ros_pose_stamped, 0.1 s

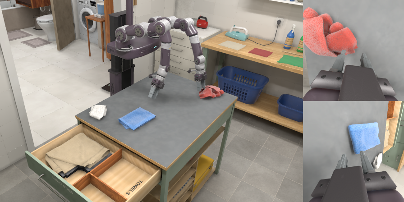R 403 -278 948, 0 -57 -82, 1 -82 57, 42. L 578 114 921, 22 -1 -98, -6 -100 0, 49. Base. Camera 1362 -1584 1911, -51 69 -52, 79 61 4
right_pose: {position: {x: 0.4029, y: -0.2777, z: 0.9481}, orientation: {x: 0.954, y: 0.004, z: -0.001, w: 0.301}}
right_gripper: {position: 0.0425}
left_pose: {position: {x: 0.5784, y: 0.1139, z: 0.9208}, orientation: {x: 0.993, y: -0.029, z: 0.112, w: 0.001}}
left_gripper: {position: 0.0488}
base: {forward: 0.0000, left: 0.0000, turn_left: 0.000}

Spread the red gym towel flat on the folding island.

right_pose: {position: {x: 0.4030, y: -0.2778, z: 0.9480}, orientation: {x: 0.954, y: 0.004, z: -0.001, w: 0.301}}
left_pose: {position: {x: 0.5943, y: 0.1170, z: 0.8946}, orientation: {x: 0.994, y: 0.014, z: 0.107, w: -0.002}}
